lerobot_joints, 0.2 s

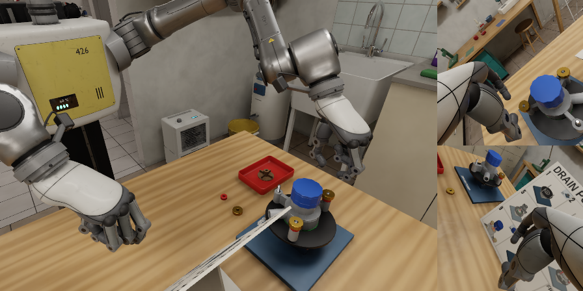R joints 99 74 -105 130 55 -44 70, 600 -178 133, 0 0 -100, 90 43 0, 23, tips 15 24 122, 17 78 124, 7 47 80, -11 44 71. L joints 111 50 -120 86 93 -31 45, 807 180 162, 0 0 -100, -95 30 0, 15, tips 16 -28 122, 18 -73 123, 7 -47 80, -11 -44 71. Torso joints 631. Base. Camera 899 -278 477, -55 65 -53, 76 65 0
{"right_j1.pos": 98.9, "right_j2.pos": 73.9, "right_j3.pos": -104.8, "right_j4.pos": 130.5, "right_j5.pos": 55.1, "right_j6.pos": -44.4, "right_j7.pos": 69.9, "right_grip.pos": 22, "right_thumb_x.pos": 15.3, "right_thumb_y.pos": 23.7, "right_thumb_z.pos": 122.3, "right_index_x.pos": 16.9, "right_index_y.pos": 77.8, "right_index_z.pos": 123.6, "right_middle_x.pos": 7.0, "right_middle_y.pos": 47.3, "right_middle_z.pos": 79.7, "right_ring_x.pos": -10.6, "right_ring_y.pos": 43.8, "right_ring_z.pos": 71.0, "left_j1.pos": 110.7, "left_j2.pos": 49.6, "left_j3.pos": -119.5, "left_j4.pos": 86.2, "left_j5.pos": 93.4, "left_j6.pos": -30.6, "left_j7.pos": 45.2, "left_grip.pos": 15, "left_thumb_x.pos": 16.1, "left_thumb_y.pos": -28.4, "left_thumb_z.pos": 122.1, "left_index_x.pos": 17.9, "left_index_y.pos": -72.7, "left_index_z.pos": 123.5, "left_middle_x.pos": 7.1, "left_middle_y.pos": -47.3, "left_middle_z.pos": 79.6, "left_ring_x.pos": -10.7, "left_ring_y.pos": -43.6, "left_ring_z.pos": 71.1, "t1.pos": 631.2, "forward.pos": 0.0, "left.pos": 0.0, "turn_left.pos": 0.0}

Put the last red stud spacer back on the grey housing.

{"right_j1.pos": 98.9, "right_j2.pos": 73.8, "right_j3.pos": -104.8, "right_j4.pos": 130.5, "right_j5.pos": 55.0, "right_j6.pos": -44.5, "right_j7.pos": 69.9, "right_grip.pos": 21, "right_thumb_x.pos": 15.0, "right_thumb_y.pos": 24.1, "right_thumb_z.pos": 122.3, "right_index_x.pos": 16.6, "right_index_y.pos": 77.3, "right_index_z.pos": 123.5, "right_middle_x.pos": 7.0, "right_middle_y.pos": 47.3, "right_middle_z.pos": 79.8, "right_ring_x.pos": -10.6, "right_ring_y.pos": 43.8, "right_ring_z.pos": 70.8, "left_j1.pos": 113.1, "left_j2.pos": 52.7, "left_j3.pos": -123.3, "left_j4.pos": 99.0, "left_j5.pos": 72.4, "left_j6.pos": -36.2, "left_j7.pos": 78.3, "left_grip.pos": 14, "left_thumb_x.pos": 15.9, "left_thumb_y.pos": -28.3, "left_thumb_z.pos": 122.1, "left_index_x.pos": 17.9, "left_index_y.pos": -72.3, "left_index_z.pos": 123.5, "left_middle_x.pos": 7.1, "left_middle_y.pos": -47.5, "left_middle_z.pos": 79.1, "left_ring_x.pos": -10.7, "left_ring_y.pos": -43.5, "left_ring_z.pos": 70.6, "t1.pos": 631.0, "forward.pos": 0.2, "left.pos": 0.1, "turn_left.pos": 0.0}
